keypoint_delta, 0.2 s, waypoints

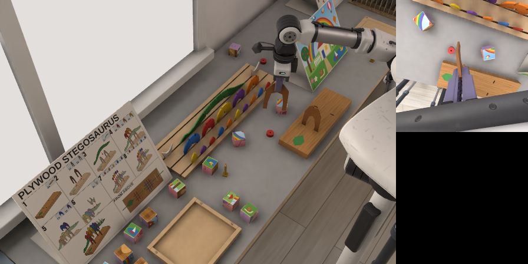R 249 1039 1097, -1 100 0, 15 0 99, 4. Base. Camera 1232, -1 75 66, 100 1 0

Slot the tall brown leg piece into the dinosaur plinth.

R556504516500500505504500495 B500500500
